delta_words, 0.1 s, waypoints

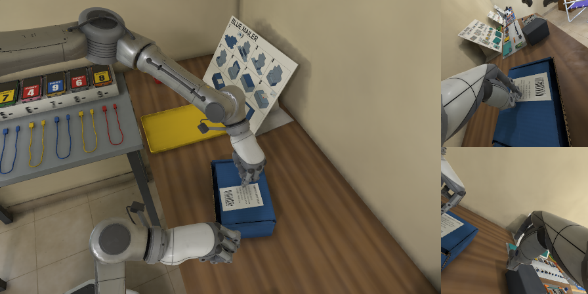R 4 612 263, 49 87 5, 86 -50 8, 15, tips 16 29 122, 18 73 123, 7 47 80, -11 43 71. L 67 692 510, -1 100 1, -58 -1 82, 0, tips 20 -56 130, 27 -59 137, 5 -41 127, -11 -47 60. Base. Camera 795, 0 74 68, 100 1 0

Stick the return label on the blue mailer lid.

R right 0 tipaway 0 open 12t499490500i499509500m500500499r499500499 L left 9 up 25 away 13 tipaway 0 open 25t493535505i500475500m502455509r500503508 B500500500
